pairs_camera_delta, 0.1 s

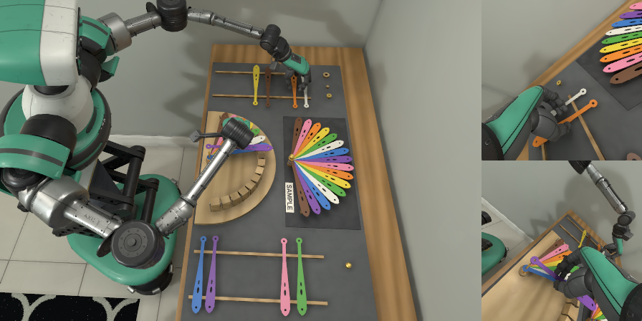R -30 -46 1035, 0 53 85, -6 -84 53, 7, tips 15 33 125, 24 55 125, 7 55 126, -10 41 61, -22 40 55. L 198 -267 1245, 1 53 85, -100 -6 5, 20, tips 15 -29 125, 23 -64 126, 6 -64 126, -10 -40 66, -21 -39 59. Base. Camera 1768, -1 -53 -85

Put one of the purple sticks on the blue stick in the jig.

R: position x=-1 y=-2 z=+1 rotation rx=+0.3 ry=-0.2 rz=-0.1 grip=-7 thumb thumb_x=+0 thumb_y=+8 thumb_z=-3 index index_x=-1 index_y=-3 index_z=-1 middle middle_x=-1 middle_y=-5 middle_z=-2 ring ring_x=+0 ring_y=+0 ring_z=+0 little little_x=+0 little_y=+0 little_z=+0 | L: position x=+0 y=+1 z=+0 rotation rx=+0.1 ry=+0.1 rz=+0.0 thumb thumb_x=+0 thumb_y=+0 thumb_z=+0 index index_x=+0 index_y=+0 index_z=+0 middle middle_x=+0 middle_y=+1 middle_z=+0 little little_x=+0 little_y=+0 little_z=+0 | base forward=+0 left=+0 turn_left=+0.0
